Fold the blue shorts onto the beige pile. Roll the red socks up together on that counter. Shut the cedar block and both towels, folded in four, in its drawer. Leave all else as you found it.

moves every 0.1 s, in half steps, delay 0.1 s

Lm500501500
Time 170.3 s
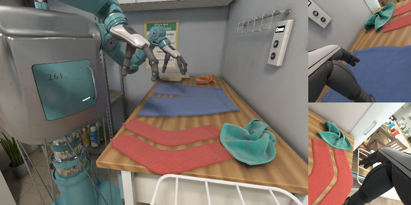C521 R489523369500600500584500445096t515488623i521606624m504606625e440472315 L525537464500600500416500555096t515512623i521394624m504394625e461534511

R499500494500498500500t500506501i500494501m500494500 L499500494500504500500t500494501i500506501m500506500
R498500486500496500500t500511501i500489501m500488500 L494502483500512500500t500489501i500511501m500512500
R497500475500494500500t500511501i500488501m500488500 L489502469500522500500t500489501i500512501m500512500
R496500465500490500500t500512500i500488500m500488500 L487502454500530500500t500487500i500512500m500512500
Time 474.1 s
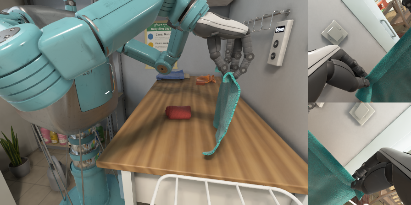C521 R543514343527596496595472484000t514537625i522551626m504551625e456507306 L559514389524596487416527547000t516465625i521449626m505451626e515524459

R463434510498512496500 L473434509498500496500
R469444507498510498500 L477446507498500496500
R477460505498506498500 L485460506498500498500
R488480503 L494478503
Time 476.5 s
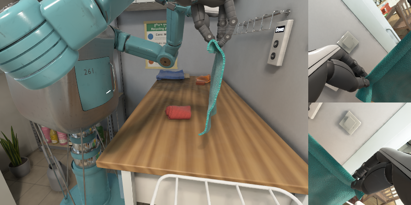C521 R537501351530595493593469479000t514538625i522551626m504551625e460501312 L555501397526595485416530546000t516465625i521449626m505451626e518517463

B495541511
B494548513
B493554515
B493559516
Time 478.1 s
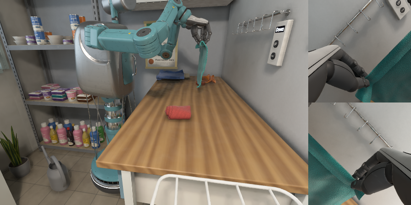C521 R564501469531595498595469496000t514538625i522551626m504551625e494501416 L573501518528595490410530530000t516465625i521449626m505451626e524517575

B499508502
hold
hold
L500502500
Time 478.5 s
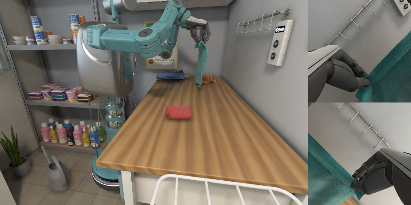C521 R564501471531595499595469496000t514538625i522551626m504551625e495501418 L573501520529595490409530530000t516465625i521449626m505451626e524517577

hold
hold
hold
R500500500500500500500 L500500500
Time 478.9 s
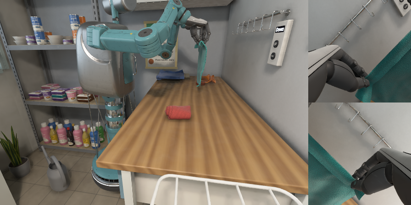C521 R564501471531595499595469496000t514538625i522551626m504551625e495501418 L573501520529595490409530530000t516465625i521449626m505451626e524517577

hold
hold
hold
hold
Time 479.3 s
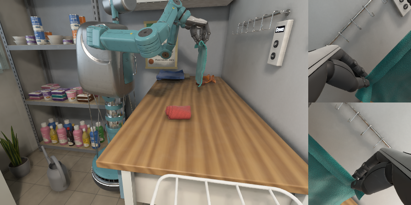C521 R564500471531595498595469496000t514538625i522551626m504551625e495501419 L573501520528595490409530530000t516465625i521449626m505451626e524517577

hold
hold
hold
hold
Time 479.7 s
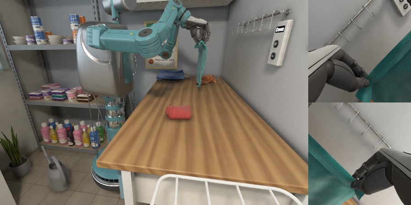C521 R564501471531595498595469496000t514538625i522551626m504551625e495501419 L573501520528595490409530530000t516465625i521449626m505451626e524517577

hold
hold
hold
hold
hold
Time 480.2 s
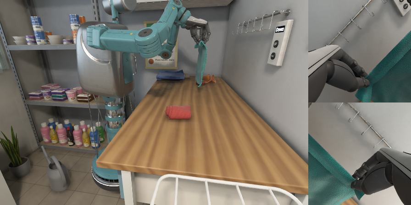C521 R564501471531595498595469496000t514538625i522551626m504551625e495501419 L573501520528595490409530530000t516465625i521449626m505451626e524517577

hold
hold
hold
hold
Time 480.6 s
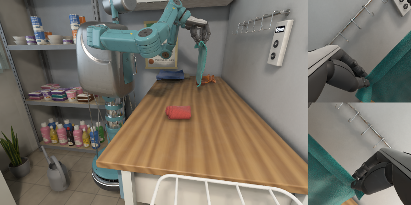C521 R564501471531595498595469496000t514538625i522551626m504551625e495501419 L573501520528595490409530530000t516465625i521449626m505451626e524517577

hold
hold
hold
hold
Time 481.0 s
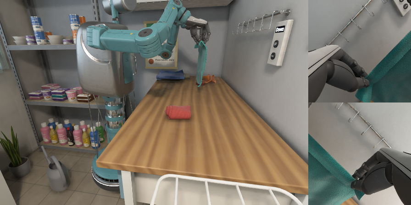C521 R564501471531595498595469496000t514538625i522551626m504551625e495501419 L573501520528595490409530530000t516465625i521449626m505451626e524517577

hold
hold
hold
R488502501 L488502503
R475506503 L475506505
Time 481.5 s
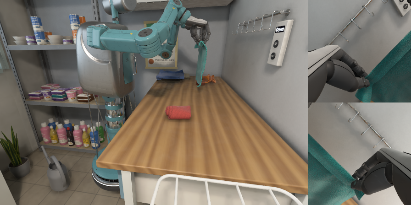C521 R564501471531595498595469496000t514538625i522551626m504551625e495501418 L573501520528595490409530530000t516465625i521449626m505451626e524518577

R463512506 L463512508
R455516509 L455516509
R451518511 L453518509
R453518509 L453518509500500500500
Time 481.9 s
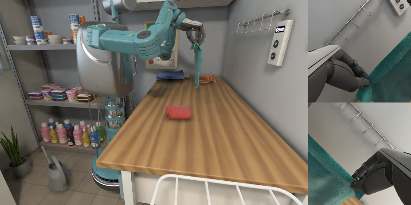C521 R555503473531595499595469496000t514538625i522551626m504551625e493504416 L564503522529595490409530530000t516465625i521450626m505451626e523522579

R457518509 L457518509e494512519
R459520507 L459520507500502500500e498502532
R461522508 L463520508e500498534
R465522508 L465520508e498496532
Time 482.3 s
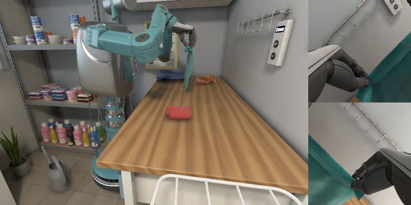C521 R546508474531595499595469496000t514538625i522551626m504551625e491507415 L555508523529595490410531530000t516465625i521449626m505451626e522524584

R467520506e491496489 L467520506e499494530
R467522506502500502500e490484483 L467524506502500502500e499492528
R469524507e490482483 L469524507e499492528
R471524505500500504500e491484487 L471524507502500504500e499490528
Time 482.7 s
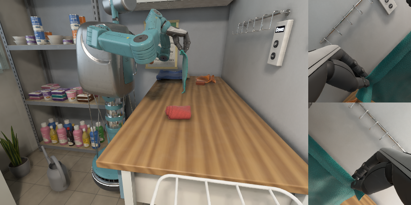C521 R539512476530595499595470496000t514538625i522551626m504551625e489505412 L548512525529595491410530530000t516465625i521450626m505451626e521522591

R473526505500500504500e493494491 L475526505e499490528
R479526504500500504500 L479528504e497492526
R488528503500500504500 L488528503502500504500e496496522
R496528500502500504500 L494528501e496496520
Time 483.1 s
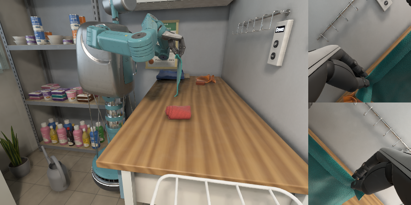C521 R534518477528596499596472496000t514538625i522551626m504551625e488505411 L543518526527596491409529531000t516465625i521450626m505451626e521521596

R504528498502500504500 L504528500501500506500e498494522
R510530497499500506500 L512530497501500506500e500488522
R519532496499500506500 L519530496501500506500e498486522
R523532497501500506500 L521530496503500506500e496496516
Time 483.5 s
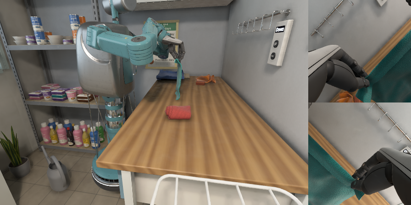C521 R535525477524597499597476495000t514538625i522551626m504551625e487509410 L545525525523597492408524531000t516465625i521450626m505451626e520519600

R523530495501500506500 L523530497503500506500e495506508
R525532495501500508500 L527532497501500506500e495512506
R529532495501500508500 L529532495501500508500
R531530493501500508500 L531532493503500508500
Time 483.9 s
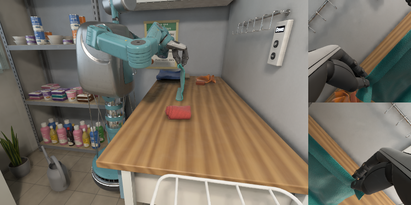C521 R540531476519598499598481495000t514538625i522551626m504551625e486512410 L549531524518598494407519531000t516465625i521450626m505451626e519521601

R533530492499500508500 L535532492503500508500
R537532492501500510500 L537532492503500508500
R539534492501500510500 L539534492503500508500
R539532492501500510500 L541534493503502508500
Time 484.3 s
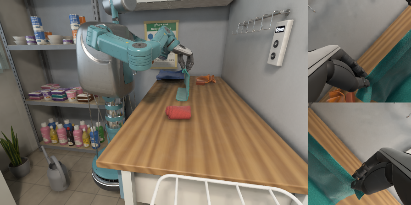C521 R547538474512599500599488495000t514538625i522551626m504551625e487514412 L556538523512599496406512531000t516465625i521450626m505451626e519522599

R541532493501498508500 L541532493503502508500
R541532493501498508500 L541530493503500508500
R539532490501500510500 L539530492503500508500
R539530490501500510500 L539530492503500508500
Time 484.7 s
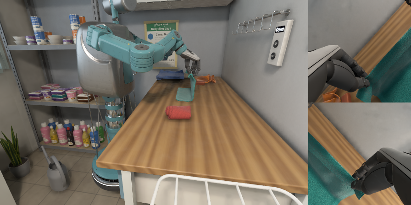C521 R556545473505600500600495496000t514538625i522551626m504551625e489515415 L565545521505600499405505532000t516465625i521450626m505451626e520523596

R539530492499500508500 L539530492503500508500
R539530492499500508500 L539530492503500508500
R539530490501500508500 L539530492503500508500
R539528492501500508500 L541528493503500508500
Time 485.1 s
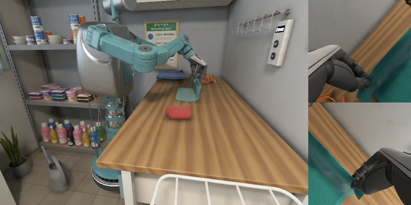C521 R564552471497600500600503496000t514537625i522550626m504551625e492516420 L573552520498600501405498532000t516465625i521450626m505451626e521523590

R539528492501500508500 L541528493503500508500
R541528493501500508500 L541528493501500508500
R541528491501500508500 L539528492501500506500
R539526490499500508500 L539526492503500506500
